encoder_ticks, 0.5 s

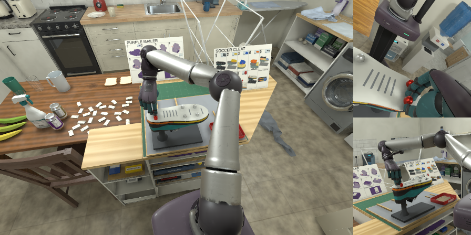R joints 26 64 70 61 -27 109 -124, 537 66 231, 0 0 -100, -93 38 0, 12, tips 15 32 125, 24 60 126, 6 59 126, -10 40 66, -22 39 60. Torso joints 767. Base. Camera 17 129 770, 62 -20 -76, -31 -95 0
2342,2771,2845,2746,1736,3288,642,12,15,32,125,24,60,126,6,59,126,-10,40,66,-22,39,60,767,0,0,2048

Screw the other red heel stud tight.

2442,2734,2845,2838,1827,3098,874,0,16,43,122,23,53,124,6,55,124,-10,40,62,-20,39,57,767,0,0,2048
